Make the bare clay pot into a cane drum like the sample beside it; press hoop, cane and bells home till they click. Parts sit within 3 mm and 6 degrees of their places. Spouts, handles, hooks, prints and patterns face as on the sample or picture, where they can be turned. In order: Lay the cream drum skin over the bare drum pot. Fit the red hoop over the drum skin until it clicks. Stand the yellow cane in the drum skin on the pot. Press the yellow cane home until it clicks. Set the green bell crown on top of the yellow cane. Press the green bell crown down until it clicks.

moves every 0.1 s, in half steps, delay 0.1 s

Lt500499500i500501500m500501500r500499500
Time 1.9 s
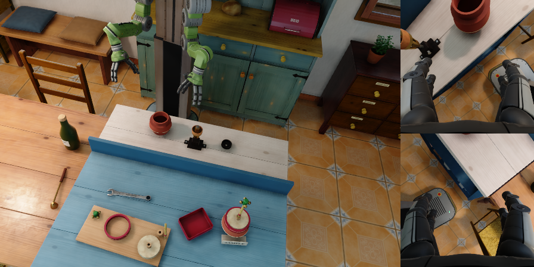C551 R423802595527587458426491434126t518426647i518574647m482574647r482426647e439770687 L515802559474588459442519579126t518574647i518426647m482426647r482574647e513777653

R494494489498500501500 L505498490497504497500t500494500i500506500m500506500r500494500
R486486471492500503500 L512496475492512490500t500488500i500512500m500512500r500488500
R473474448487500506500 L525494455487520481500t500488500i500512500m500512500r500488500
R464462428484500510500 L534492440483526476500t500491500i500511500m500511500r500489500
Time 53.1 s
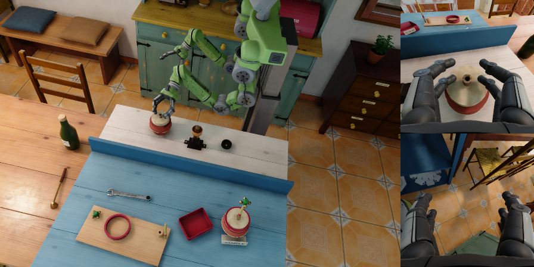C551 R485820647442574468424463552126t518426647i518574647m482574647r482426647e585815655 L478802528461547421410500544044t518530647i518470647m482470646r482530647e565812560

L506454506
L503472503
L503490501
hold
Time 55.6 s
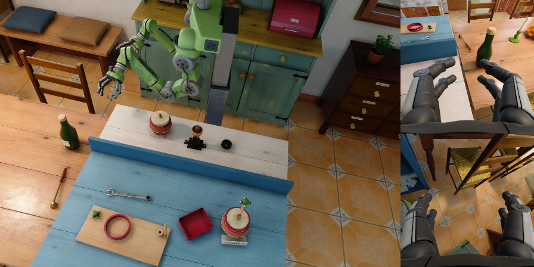C551 R412820664441575469424463554126t518426647i518574647m482574647r482426647e514815669 L404793546460547421411500545044t518530647i518470647m482470646r482530647e489809576

hold
hold
hold
hold
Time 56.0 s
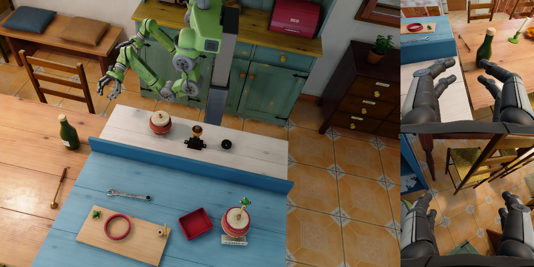C551 R413820664441574469425462554126t518426647i518574647m482574647r482426647e513815669 L404793546460547422411500545044t518530647i518470647m482470646r482530647e488809576

L497494480502498499500t500504500i500496500m500496500r500504500
L499484454502494499500t500509500i500491500m500491500r500509500
L497474425504490499500t500514500i500486500m500486500r500515500
L493470405504488499500t500517500i500483500m500483500r500518500
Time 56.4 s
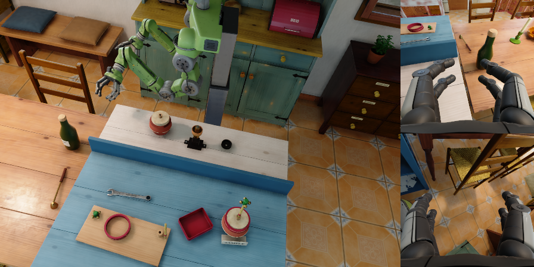C551 R412820664441574469424463554126t518426647i518574647m482574647r482426647e513815669 L403791540462548421410500543054t518536647i518465647m482465647r482535647e485808575

L491468395504488499500t500518500i500481500m500481500r500519500
L491468393506488498500t500518500i500481500m500481500r500519500
L491466393506486500500t500519500i500481500m500481500r500519500
L491466393504486501500t500518500i500481500m500481500r500519500
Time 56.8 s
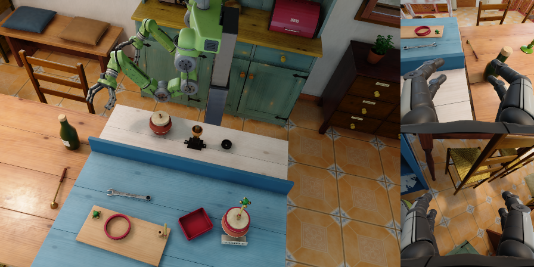C551 R412820664441574469425462554126t518426647i518574647m482574647r482426647e513815669 L401785520470552420406500535093t518555647i518446647m482446647r482554647e478804570

L492466393504486499500t500514499i500486499m500486499r500514499
L494466392504488499500t500507499
L495468394504488499500
L497472393504488499500i500499500m500499500
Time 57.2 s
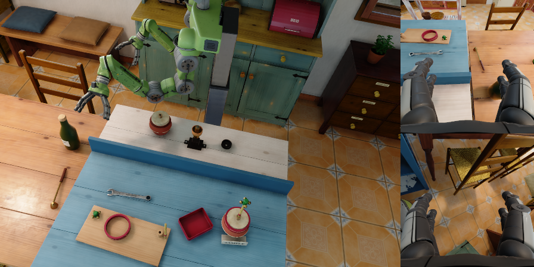C551 R412820664441574469425462554126t518426647i518574647m482574647r482426647e513815669 L399778494480555419403500524126t518574646i518427646m482427646r482574647e465795557

L503480391504490499500
L508484389503492501500
L513490390503494501500
L517496390502494499500
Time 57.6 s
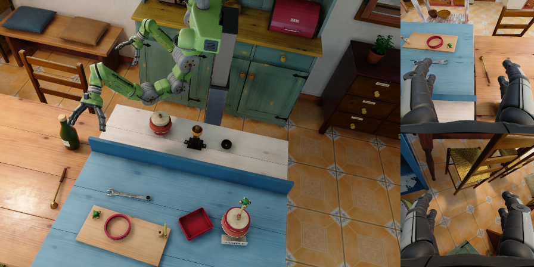C551 R412820664441574469425462554126t518426647i518574647m482574647r482426647e513815669 L399774474486558420402500518126t518574646i518426646m482426646r482574646e460790548

L522504393
L527508393500498500500
L531514394
L536520396
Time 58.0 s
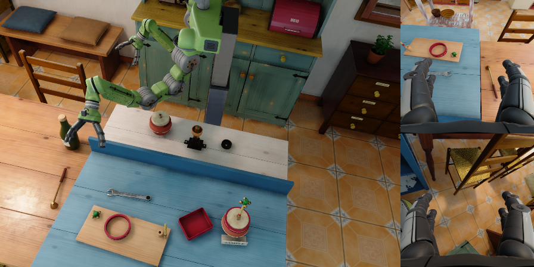C551 R412820664441574469425462554126t518426647i518574647m482574647r482426647e513815669 L404775450489559420401501514126t518574646i518426646m482426646r482574646e460786535

L540526401
L543530403
L544536407
L547542410
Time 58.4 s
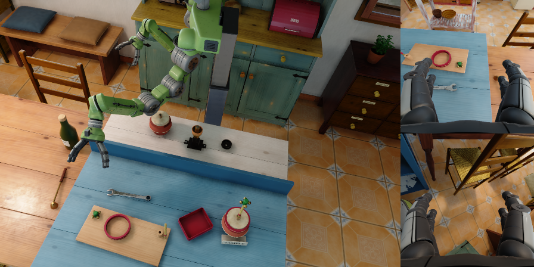C551 R412820664441574469425462554126t518426647i518574647m482574647r482426647e513815669 L413781426489559420401501514126t518574646i518426646m482426646r482574646e465785522

L550546413
L553550416
L556558423
L558562429
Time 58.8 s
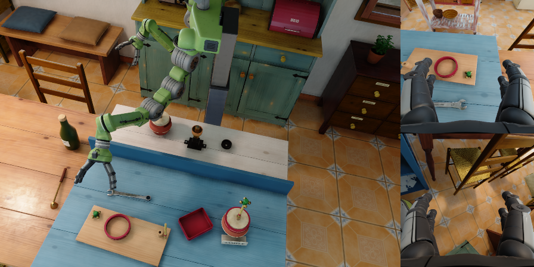C551 R412820664441574469424462554126t518426647i518574647m482574647r482426647e513815669 L422790409489559420401501514126t518574646i518426646m482426646r482574646e470785516

L559564431
L557566434
L553566439
L544564449
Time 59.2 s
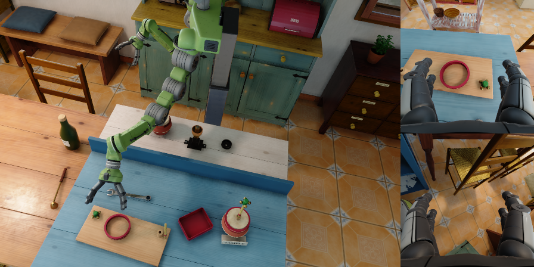C551 R412820664441574469425462554126t518426647i518574647m482574647r482426647e513815669 L435805392489559420401501514126t518574646i518426646m482426646r482574646e477785508

L530556464
L516546480
L508526493
hold
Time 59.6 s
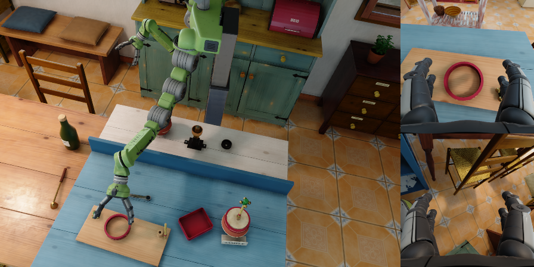C551 R412820664441574469425462554126t518426647i518574647m482574647r482426647e513815669 L440816385489559420401500514126t518574646i518426646m482426646r482574646e479784505

hold
hold
hold
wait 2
L501498504
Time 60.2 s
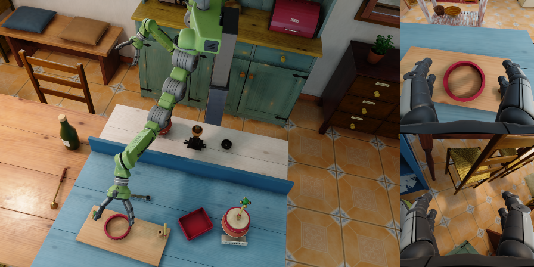C551 R412820664441574469425462554126t518426647i518574647m482574647r482426647e513815669 L440817385489559420401500514126t518574646i518426646m482426646r482574646e479785505

hold
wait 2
L507510495
L509524490
L509532490
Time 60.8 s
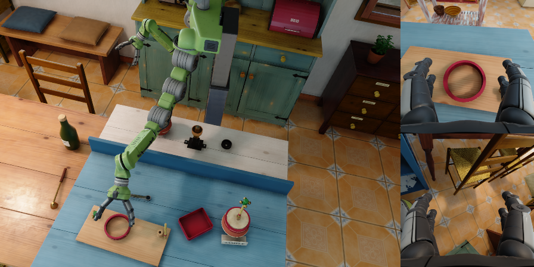C551 R412820664441574469425462554126t518426647i518574647m482574647r482426647e513815669 L441819384489559420401501514126t518574646i518426646m482426646r482574646e479785505

L507532491
L504528494
L503522497
L503512501
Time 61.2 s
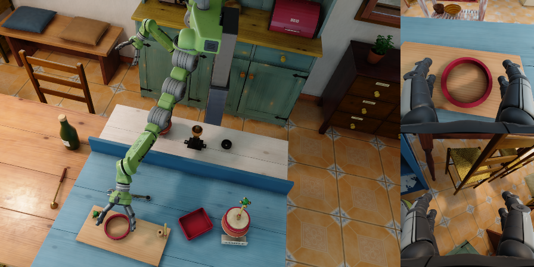C551 R412820664441574469425462554126t518426647i518574647m482574647r482426647e513815669 L442826382489559420401501514126t518574646i518426646m482426646r482574646e479783503

L503502501
hold
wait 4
L504496501
hold
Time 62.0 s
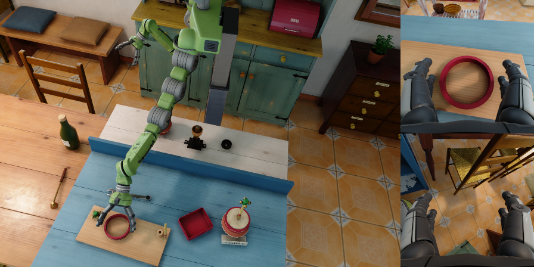C551 R412820664441574469425462554126t518426647i518574647m482574647r482426647e513815669 L442827382489559420401500514126t518574646i518426646m482426646r482574646e479783503

L503496503
hold
hold
Lt500493500i500506500m500506500r500494500
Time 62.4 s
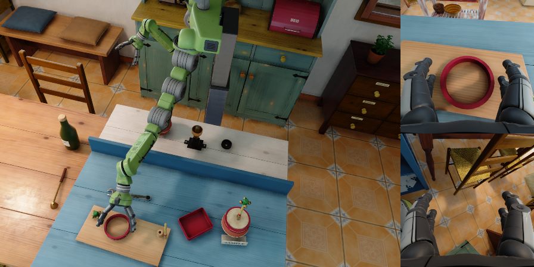C551 R412820664441574469425462554126t518426647i518574647m482574647r482426647e513815669 L442827382489559420401500514126t518574646i518426646m482426646r482574646e479783503

Lt500488500i500511500m500512500r500488500
Lt500488500i500512500m500512500r500488500
Lt500490500i500511500m500511500r500489500
Lt500493500i500511500m500510500r500490500
Lt500495500i500504500m500499500r500501500
